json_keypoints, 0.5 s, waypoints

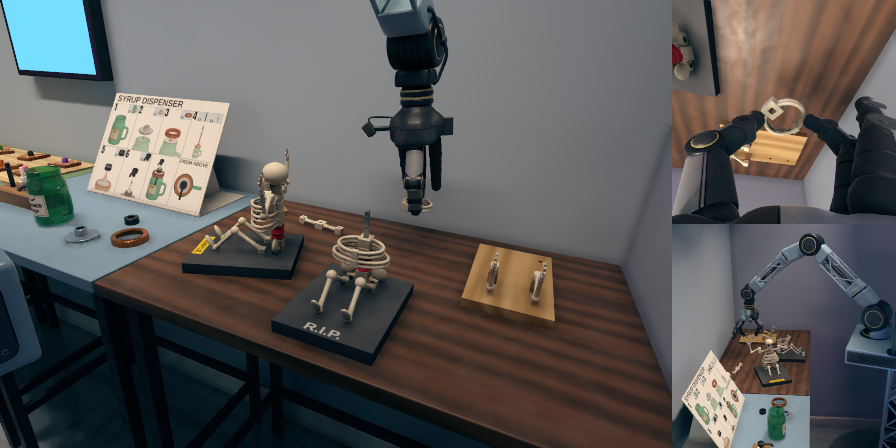R 815 -55 131, 6 -10 -99, 91 42 2, 51, tips 0 -38 175, 30 101 174, 0 36 177, -30 99 175. Camera 135 -423 380, 70 60 -38, 66 -75 3
{"arm": {"points": [807.0, -43.2, 250.6, 782.2, -69.8, 130.8, 846.9, -39.8, 132.0], "thumb": [0.0, -38.1, 175.4], "index": [30.3, 100.6, 174.2], "middle": [0.0, 36.5, 177.4], "ring": [-30.3, 99.0, 175.1]}}

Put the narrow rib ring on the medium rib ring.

{"arm": {"points": [773.7, -44.0, 268.6, 744.0, -46.4, 148.9, 796.9, -67.0, 149.7], "thumb": [0.0, -14.8, 169.3], "index": [30.3, 100.3, 174.4], "middle": [0.0, 1.9, 166.3], "ring": [-30.3, 98.9, 175.2]}}
